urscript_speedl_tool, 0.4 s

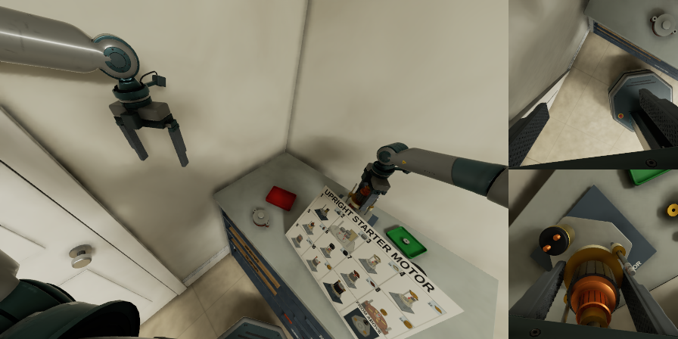R 476 617 464, 0 100 0, -24 0 -97, 77. L -275 323 398, 0 100 0, 98 0 -21, 128. Base. Camera 1612, 0 68 73, 100 0 0

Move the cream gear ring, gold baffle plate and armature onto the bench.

speedl(in_tool([-0.003, -0.002, -0.169, 0.00, 0.00, 0.00]), a=5) # right
rq_move(122) # right
speedl(in_tool([-0.002, 0.000, -0.001, 0.00, 0.00, 0.00]), a=5) # left
rq_move(0) # left
set_base([0.000, 0.000, 0.000])
